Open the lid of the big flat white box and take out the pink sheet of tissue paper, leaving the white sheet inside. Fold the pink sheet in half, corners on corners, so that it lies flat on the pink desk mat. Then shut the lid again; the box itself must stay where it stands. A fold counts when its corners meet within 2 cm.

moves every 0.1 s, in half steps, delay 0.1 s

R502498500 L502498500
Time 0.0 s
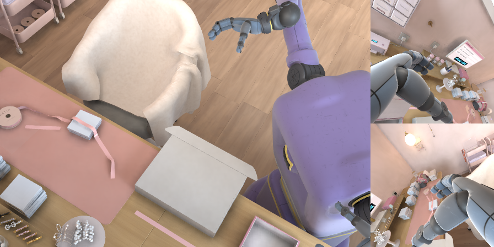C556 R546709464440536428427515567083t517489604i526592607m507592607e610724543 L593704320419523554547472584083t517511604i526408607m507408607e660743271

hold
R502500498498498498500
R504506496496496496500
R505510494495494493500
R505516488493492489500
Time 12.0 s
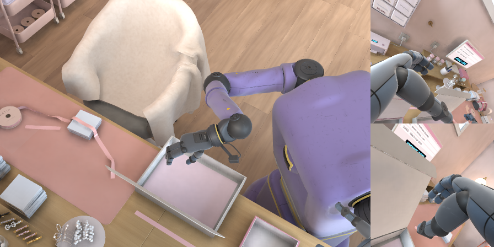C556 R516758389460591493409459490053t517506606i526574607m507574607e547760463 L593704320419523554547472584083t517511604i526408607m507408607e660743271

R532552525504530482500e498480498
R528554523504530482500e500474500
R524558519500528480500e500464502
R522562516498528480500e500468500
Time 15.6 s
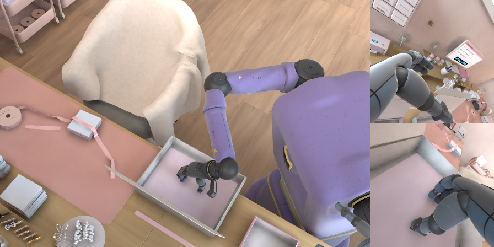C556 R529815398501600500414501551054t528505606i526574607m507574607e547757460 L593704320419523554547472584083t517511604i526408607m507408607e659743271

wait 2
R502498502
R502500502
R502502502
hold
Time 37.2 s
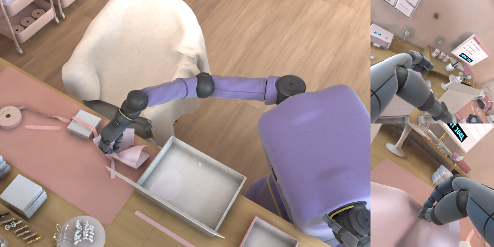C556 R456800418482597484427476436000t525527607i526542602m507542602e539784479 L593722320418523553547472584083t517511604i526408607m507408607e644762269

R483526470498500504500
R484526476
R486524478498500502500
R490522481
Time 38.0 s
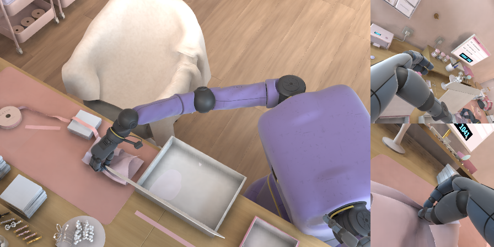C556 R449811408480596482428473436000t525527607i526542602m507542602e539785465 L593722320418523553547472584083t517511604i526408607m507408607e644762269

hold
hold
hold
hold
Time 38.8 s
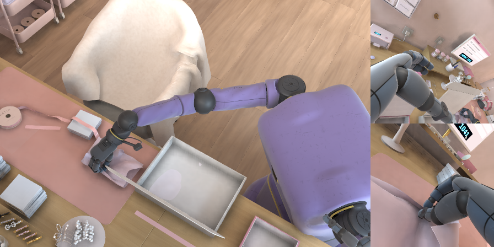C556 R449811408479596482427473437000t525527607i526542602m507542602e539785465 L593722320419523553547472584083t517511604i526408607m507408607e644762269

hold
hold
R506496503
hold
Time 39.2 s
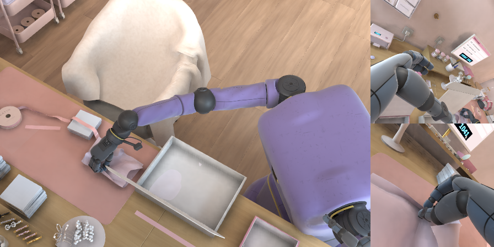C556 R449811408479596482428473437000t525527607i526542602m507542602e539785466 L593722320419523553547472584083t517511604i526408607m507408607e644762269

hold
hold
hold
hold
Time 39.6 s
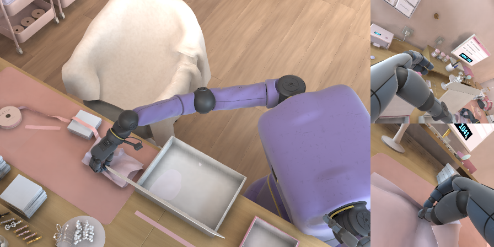C556 R449811408479596482428473437000t525527607i526542602m507542602e539785466 L593722320419523553547472584083t517511604i526408607m507408607e644762269

hold
hold
hold
hold
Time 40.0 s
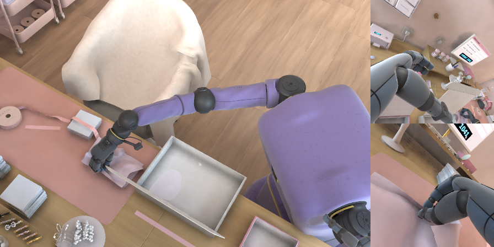C556 R449811408479596482428473437000t525527607i526542602m507542602e539785466 L593722320419523553547472584083t517511604i526408607m507408607e644762269

hold
hold
hold
hold
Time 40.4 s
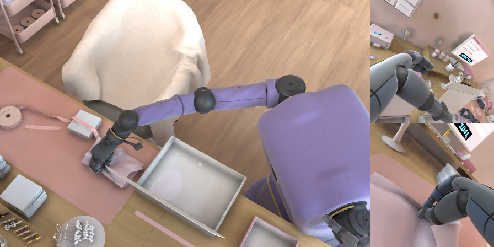C556 R449811408479596482428473437000t525527607i526542602m507542602e539785466 L593722320419523553547472584083t517511604i526408607m507408607e644762269

hold
hold
hold
hold
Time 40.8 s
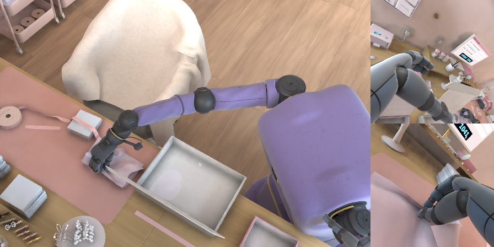C556 R449811408479596482428473437000t525527607i526542602m507542602e539785466 L593722320419523553547472584083t517511604i526408607m507408607e644762269

hold
hold
hold
hold
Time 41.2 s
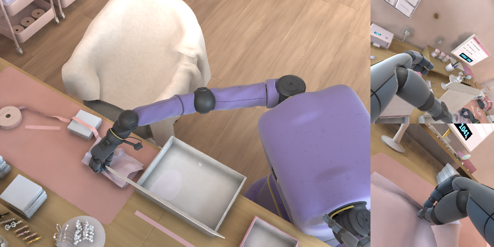C556 R449811408479596482428473437000t525527607i526542602m507542602e539785466 L593722320419523553547472584083t517511604i526408607m507408607e644762269

hold
hold
hold
hold
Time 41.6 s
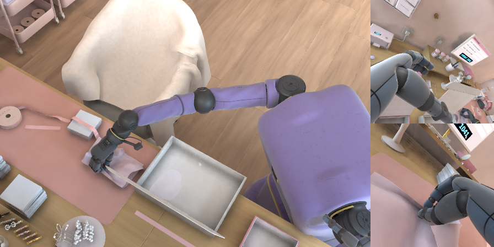C556 R449811408479596482428473437000t525527607i526542602m507542602e539785466 L593722320419523553547472584083t517511604i526408607m507408607e644762269

hold
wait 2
R500500496495502506500t490496498i500516504m500515504
R497504490491506511500t489495498i500520505
R494508483489508513500i500517504
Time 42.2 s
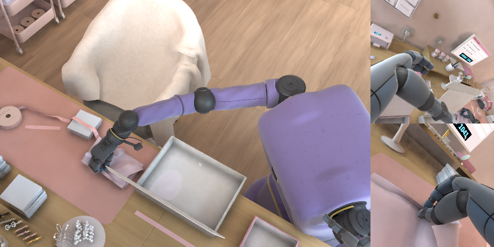C556 R448812407476595481428469438006t521527606i526549604m507549604e539787466 L593722320419523553547472584083t517511604i526408607m507408607e644762269

R488506477486508515500t498497499i500505501m500504501
R487502474489508513500t501500500
R486498476493506509500i500499500
R494482483495504508500i500499500
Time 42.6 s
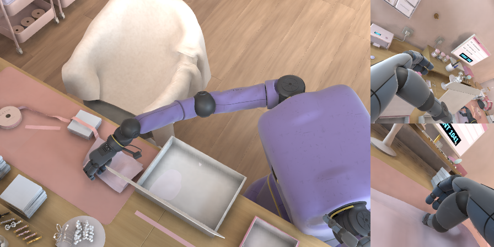C556 R444813402466591475428458445019t516523605i526558607m507558607e540789462 L593722320418523553547472584083t517511604i526408607m507408607e644762269

R503466492
R511450507502502498500
R520436518505504492500e494468523
R527422531507506487500e493458531
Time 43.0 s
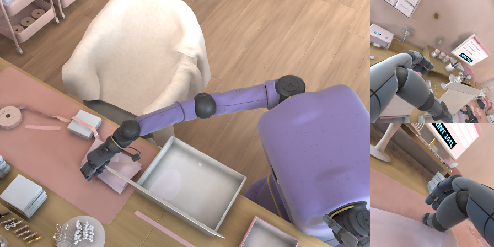C556 R445805401465590475427457447017t516524605i526557606m507557606e539785464 L593722320419523553547472584083t517511604i526408607m507408607e644762269

R532416540512508483500e493450527
R537428552512510483500
R539442564510510483500
R542466581510510483500
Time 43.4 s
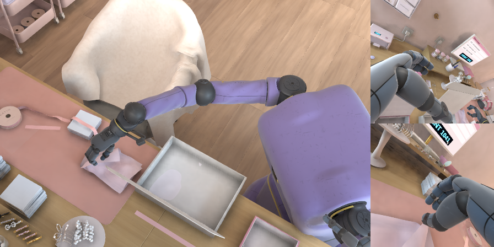C556 R452790411474595484419470450017t517524605i526557606m507557606e538777474 L593722320419523553547472584083t517511604i526408607m507408607e644762269

R545482593508510485500
R546490599507512487500
R546492599507512487500
R546492597508510485500
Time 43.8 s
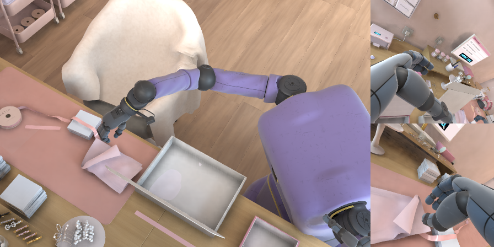C556 R462786431484598492412482455017t517524605i526557606m507557606e541777492 L593722320419523553547472584083t517511604i526408607m507408607e644762269

R544492595508510485500
R538492578505508488500
R528494559505506490500
R515496532503504494500
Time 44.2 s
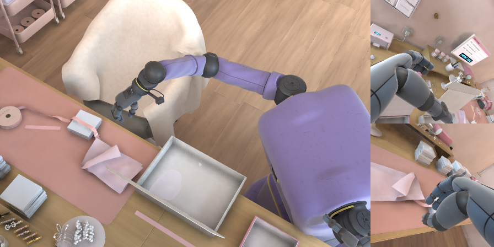C556 R471785449493600497408493461017t517524605i526557606m507557606e546777504 L593722320419523553547472584083t517511604i526408607m507408607e644762269

hold
hold
hold
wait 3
R500498500
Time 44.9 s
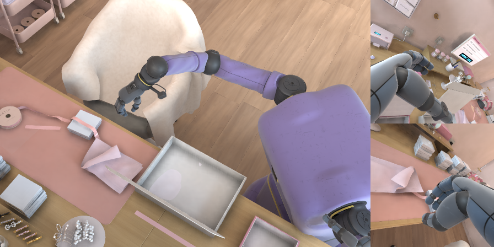C556 R472785452495600498408495462017t517524605i526557606m507557606e546777505 L593722320419523553547472584083t517511604i526408607m507408607e644762269

hold
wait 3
Rt502500500i500501500m500501500
Rt518506500i500512503m500512503
Rt537524491i500531502m500531502
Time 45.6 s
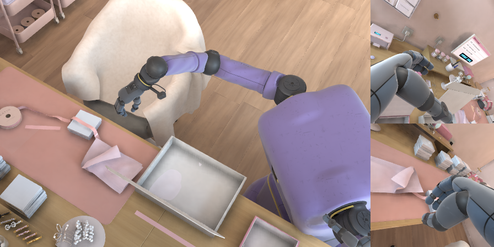C556 R471785451495600498408495462018t518524605i526558607m507558607e546777505 L593722320419523553547472584083t517511604i526408607m507408607e644762269

Rt541540477i500557490m500557490
Rt525550465i500555481m500555481
Rt500546465
Rt490530476
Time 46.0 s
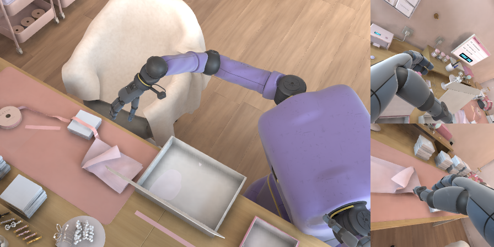C556 R471785451495600498408495462033t564566580i526615598m507615598e546777505 L593722320419523553547472584083t517511604i526408607m507408607e644762269

Rt490514489i500508492m500508492
Rt493504498i500506495m500506495
Ri500504496m500504496
Rt498501500i500503497m500503497
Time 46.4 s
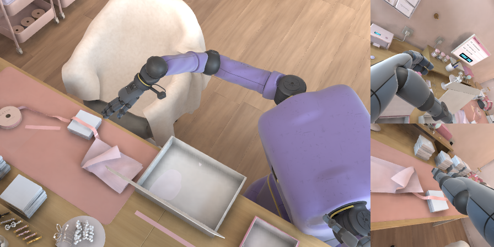C556 R471785451495600498408495462024t552588564i526628587m507628587e546777505 L593722320419523553547472584083t517511604i526408607m507408607e644762269

hold
Rt499500500i500501498m500501498
Rt499500500i500501498m500501498
hold
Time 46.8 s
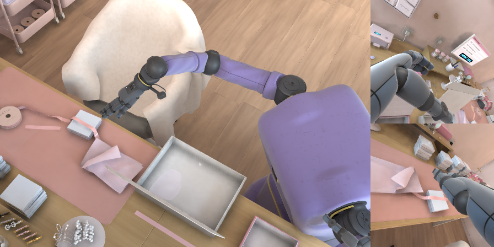C556 R471785451495600498408495462026t551588563i526630585m507630585e546777505 L593722320419523553547472584083t517511604i526408607m507408607e644762269

Ri500499500m500499500
Ri500500501m500500501
hold
R504498498e498494498
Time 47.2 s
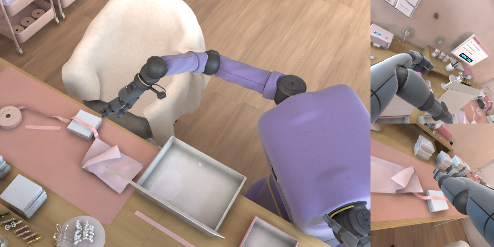C556 R471785451495600498408495462026t551588563i526630584m507630584e546777505 L593722320419523553547472584083t517511604i526408607m507408607e644762269

R509504491500494500500
R516514480500486500500i500500499m500500499
R528526465500478500500
R535534453500472502500
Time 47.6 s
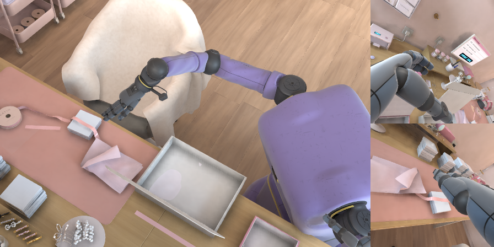C556 R474788448495600498411495456026t551588563i526630585m507630585e546779505 L593722320419523553547472584083t517511604i526408607m507408607e644762269

R538538448498468502500
R538540448498468500500
R535542451498470500500i500499500m500499500
R530542459500472502500
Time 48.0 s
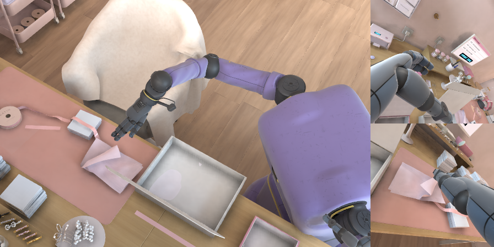C556 R481797436495600496423494436027t551588563i526630584m507630584e547785504 L593722320419523553547472584083t517511604i526408607m507408607e644762269

R521546472500478502500
R512548483498486502500
R505550490498492500500i500500501m500500501
R503548494498494500500
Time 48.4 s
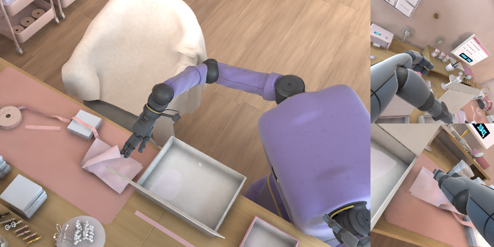C556 R485808431495600495434492426026t551588563i526629584m507629584e548791504 L593722320419523553547472584083t517511604i526408607m507408607e644762269

R503538494498494502500i500501500m500501500e504514500
R502522498
R502508500
hold
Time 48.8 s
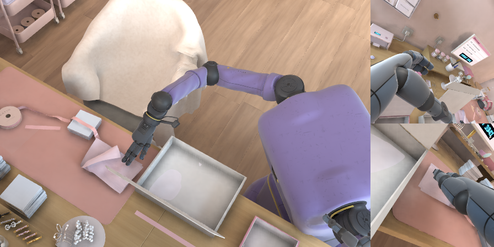C556 R485816430494600494436491424027t551588563i526630584m507630584e549793505 L593722320419523553547472584083t517511604i526408607m507408607e644762269

hold
hold
hold
R502506504
R501516506498500502500
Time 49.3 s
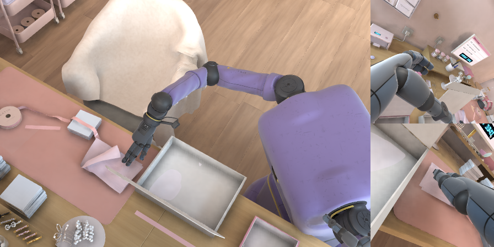C556 R485816430494600494436491424027t551588563i526630584m507630584e549793505 L593722320419523553547472584083t517511604i526408607m507408607e644762269

R499524510496500504500
R495526514
R488518519498500502500
R480508522
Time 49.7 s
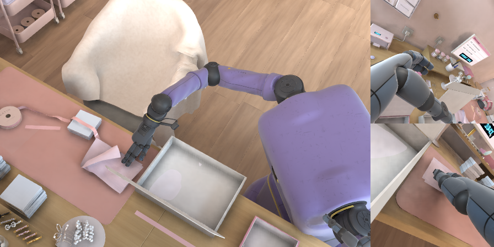C556 R483822432492599491436488424027t551588563i526630584m507630584e551796507 L593722320419523553547472584083t517511604i526408607m507408607e644762269

R473500525
R473498525
R473496525
R471498523
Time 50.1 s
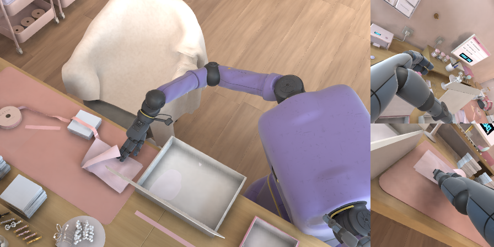C556 R477822438492599491436488424027t551588563i526630584m507630584e550796506 L593722320419523553547472584083t517511604i526408607m507408607e644762269

R471498523500502500500
R471498523
R471496523500504500500
R471496523
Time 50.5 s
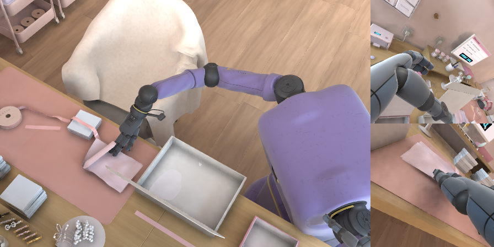C556 R470822443492599491435488425027t551588563i526630584m507630584e549795504 L593722320419523553547472584083t517511604i526408607m507408607e644762269

R471496523500504502500
R471496523
R472496521500504500500
R472496519500504500500
